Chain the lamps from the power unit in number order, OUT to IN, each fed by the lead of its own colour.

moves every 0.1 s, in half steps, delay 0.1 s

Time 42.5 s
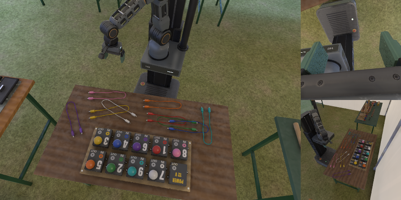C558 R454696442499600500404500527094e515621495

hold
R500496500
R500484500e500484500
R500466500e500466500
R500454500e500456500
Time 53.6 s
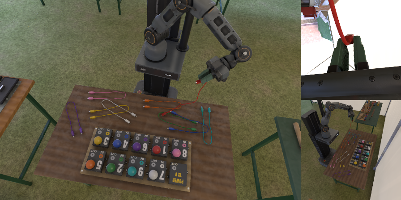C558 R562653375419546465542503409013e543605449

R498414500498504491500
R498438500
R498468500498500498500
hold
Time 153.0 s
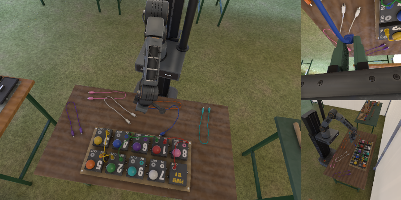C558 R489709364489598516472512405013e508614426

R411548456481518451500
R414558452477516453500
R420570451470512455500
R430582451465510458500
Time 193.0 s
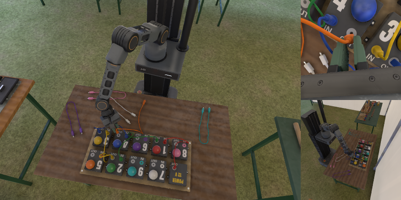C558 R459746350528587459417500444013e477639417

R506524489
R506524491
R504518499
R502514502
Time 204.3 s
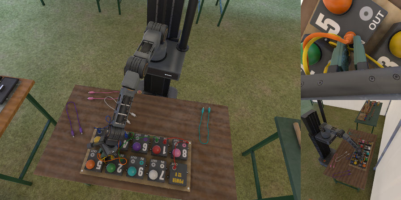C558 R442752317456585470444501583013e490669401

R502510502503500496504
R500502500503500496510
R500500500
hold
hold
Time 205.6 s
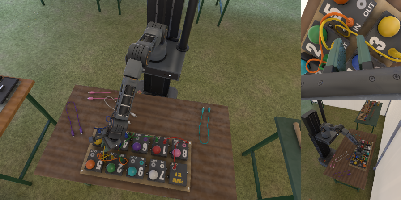C558 R450732322458587474443498582023e495644406

R524404515
R513418509496502501500
R504440503496502501500
R500470500
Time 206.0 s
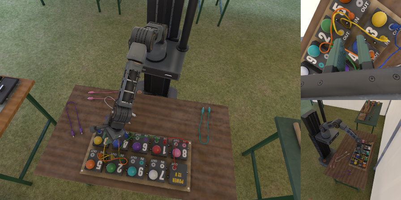C558 R454713325457586472444500583023e498632412

hold
hold
hold
B501500499
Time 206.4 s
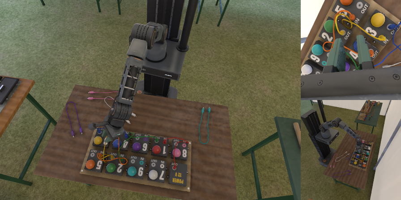C558 R454711325457586472444500583023e498631412

B506500490
B516500474
R496502499 B527499455
R494502499500502500500 B536498442
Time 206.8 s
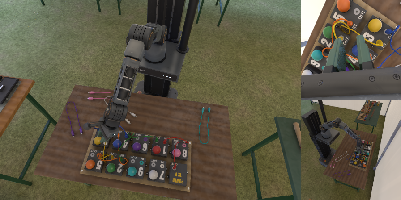C558 R442711324455586474450500586023e491631408

B540498435
R498500500 B540498437
B536498442
B529499454
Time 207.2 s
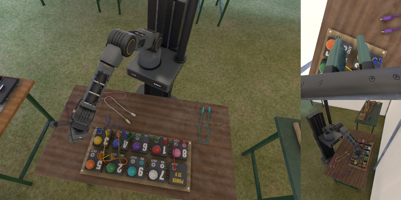C558 R406711326451586484468500595023e470631399

B519499471
R504498501
R506498499
hold
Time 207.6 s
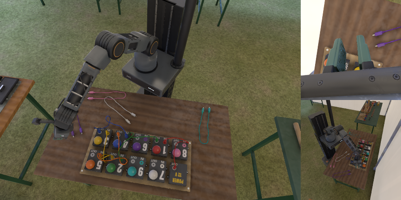C558 R396711327451586486473500596023e464631397

hold
hold
hold
R499502504500500500533
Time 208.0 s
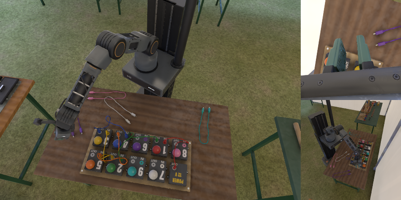C558 R397711327450586486472500596023e465631397

R496520518505502497500
R494538531507506493500
R495544536502518482500
R496538530493528472500
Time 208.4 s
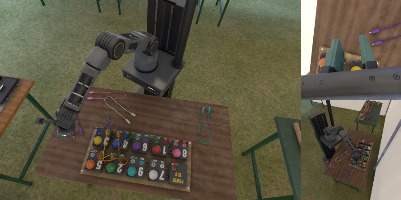C558 R396717332455589491478499598039e462633397

R497530524488534467500
R496524520487536465500
R496522518485536462500
R496522518484534460500
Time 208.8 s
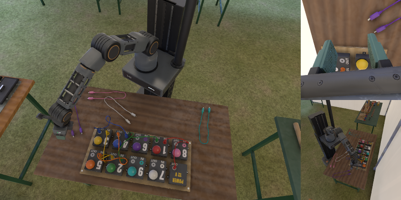C558 R395723337477597491505511599056e456637399

R494522519484534460500
R494520519483532462500
R495522517481532462500
R493520517479532461500
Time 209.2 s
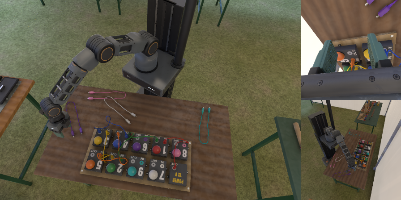C558 R394727341502598480533518593056e449642403

R492520519479530461500
R492518519477528461500
R492520521477528461500
R490520520477530463500
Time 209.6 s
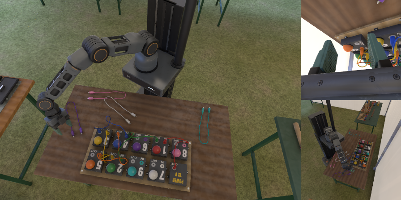C558 R392732345524590462558518580056e442648408

R490520520475530462500
R490520520475530462500
R489520522473528462500
R489520522473528464500
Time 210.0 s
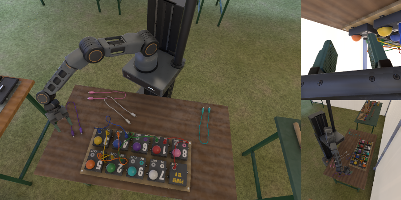C558 R390736349536572440578512562056e435655414

R489520522472530466500
R489522522474530466500
R491528527482522476500
R490532529493514486500
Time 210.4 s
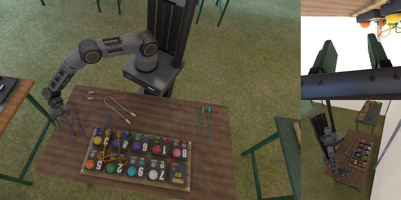C558 R388741355536551422590502543056e430662420

R494522519499506494500
hold
R500500500500500500500
hold
R502504498500500500471
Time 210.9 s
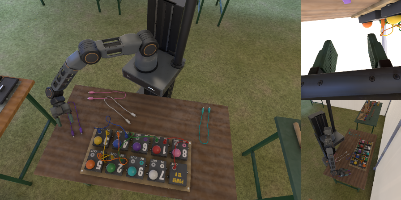C558 R387744357535550421591500541056e429664421

R506520491
R512540482
R515552476
R513552478
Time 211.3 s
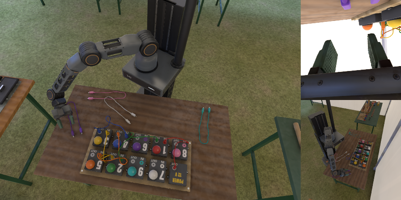C558 R389750355536550421591500541048e430670419

R509548484
R506542489
R503532495
R500520498
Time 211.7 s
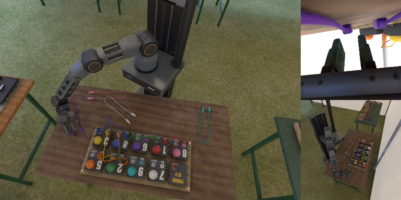C558 R391759351536550421591500541027e430679418

R500510500
hold
hold
R498498500500500500473
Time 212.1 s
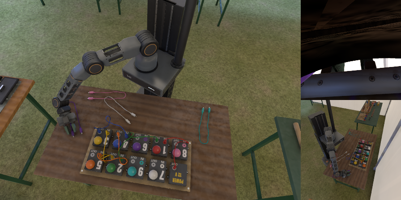C558 R391761351535550421591500541027e431680418

hold
R500500500
hold
hold
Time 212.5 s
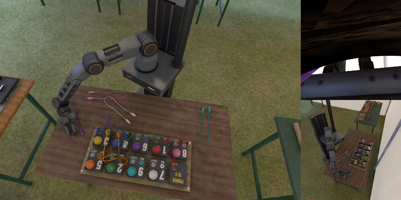C558 R391761351535550421591500541014e431681418

hold
hold
hold
R500474500
R503444505504500501500
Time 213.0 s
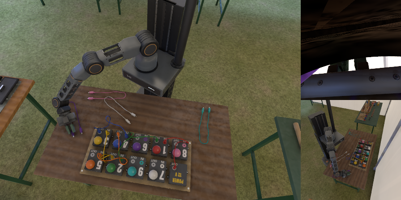C558 R391761351535550421591500541013e430679418

R518418520514494511500
R539406538524488523500
R553402553528482532500
R561408561530478535500
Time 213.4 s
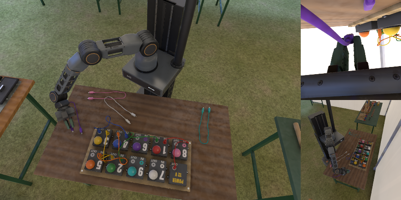C558 R396743357532562429589506545013e435648419

R562414565527476538500
R564416568524474542500
R566420568522472543500
R569426563520470543500
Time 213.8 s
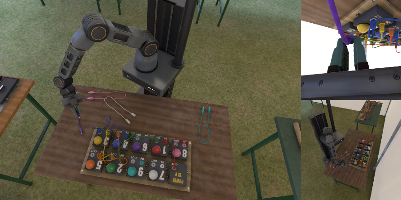C558 R409725371521582447576520562013e452619425

R575436552518466540500
R582446541516462540500
R586460527513460537500
R589470516510458533500
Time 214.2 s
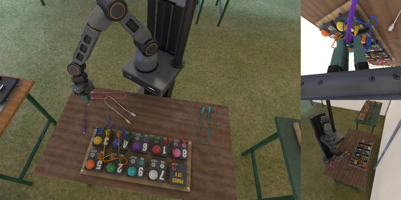C558 R425712381506592461550531581013e473603433

R587482505508454530500
R582490496509452528500
R580498489507452526500
R575504484505452525500
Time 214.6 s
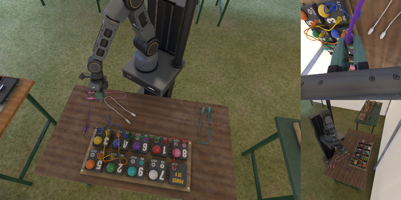C558 R444709381497594467513533594013e487598437

R571508482504452523500
R567512479504450523500
R566516476502450521500
R562518474502450521500
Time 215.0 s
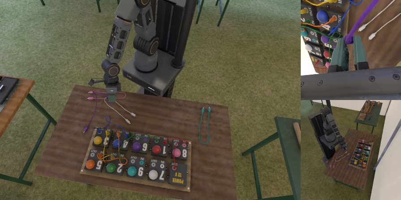C558 R459711377491594468473529592013e492598437

R561518471500450520500
R561520469500448518500
R562522467498448518500
R560522465496448520500
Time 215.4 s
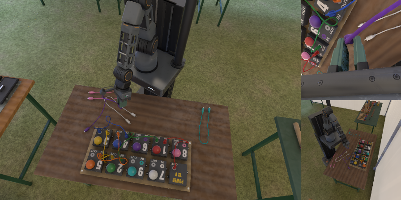C558 R472715371490593465437521575013e494599432

R562522464496450520500
R563524462496450518500
R564528458495448517500
R564532454491448516500
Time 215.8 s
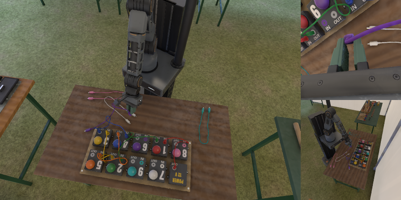C558 R485721363492591459412512545013e496602422

R567538452489448514500
R563546449491450513500
R549566447491452513500
R535582446494460511500
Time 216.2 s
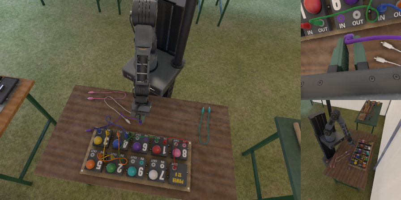C558 R498730353499587451400504508013e500610407

R519580457499476506500
R506564471
R499534485502498498500
R499512496
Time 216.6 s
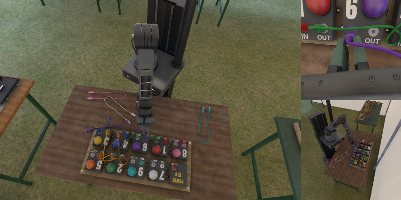C558 R502745345503587450400500493013e501621394

R498500500
hold
hold
hold
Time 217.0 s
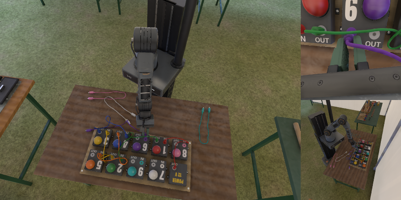C558 R502746344504587451400500493013e500621394

hold
hold
R499512494
R498522487
R498524489
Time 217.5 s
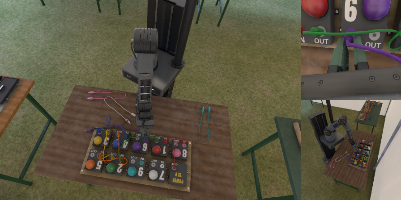C558 R501748343504587451400500493013e500624392

R501518496
R500514500
R500516502
R500524502
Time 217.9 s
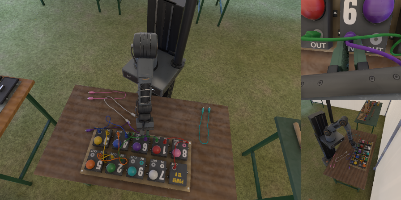C558 R501751342504587450400500493013e500626390

R500528502
R500524502
hold
hold
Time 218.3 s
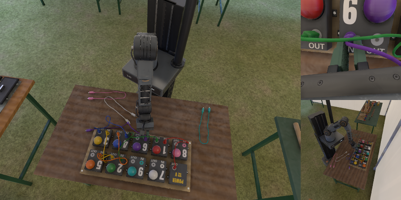C558 R501752342504586449400500493013e500627389

R500508502504502501504
R500500502504502501510
hold
R500498502
R500498500
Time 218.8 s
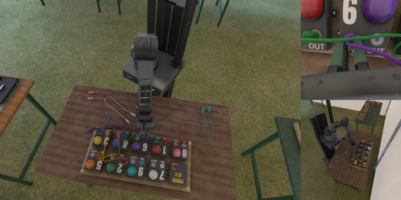C558 R501752343503587450400500493021e501627389

R500496500
R500478512
R497454524500498502500
R494430531500484510500
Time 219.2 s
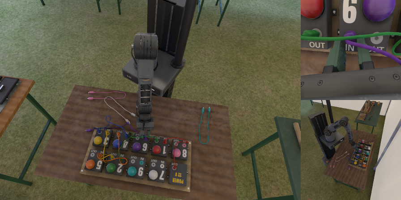C558 R501749344503587450400500493023e501622393

R491414537500470520533
R489406536501462527500
R481406535502460529500
R453416529504462531500
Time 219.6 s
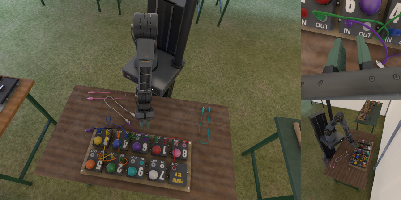C558 R499731352501587451405485472023e500607411

R422430523506468532500
R395456514512474531500
R383478505517478528500
R382490501520478524500
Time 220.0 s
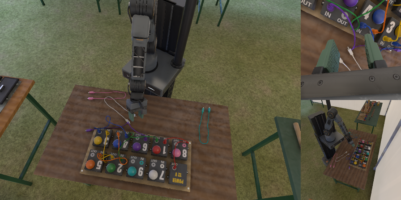C558 R482718356492589456419468450056e495602422

R386492500520478520500
R384492499519478518500
R378496500521474516500
R376498500524470515500
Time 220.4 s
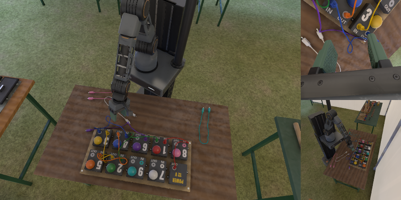C558 R459716356485593466434465433056e486604420

R374500499522468513500
R376506498522466511500
R378516498523464509500
R383532495522462504500
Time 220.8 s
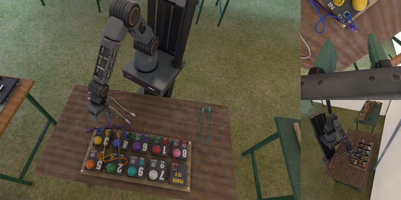C558 R433717356484596478456473414056e474610415

R389550494522458500500
R407570494521456496500
R428584494520454492500
R444592495518452489500
